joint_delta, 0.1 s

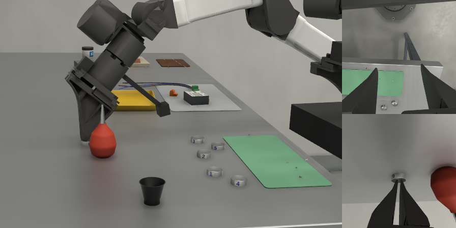R joints 5 63 41 37 90 9, 688 -241 19, 64 6 -76, 4 99 11, 5. L joints 47 21 84 74 91 49, 271 27 107, 3 0 -100, -3 100 0, 75. Camera 808 701 313, -28 -93 -26, -96 28 3

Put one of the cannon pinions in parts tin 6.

R500499499503500500513
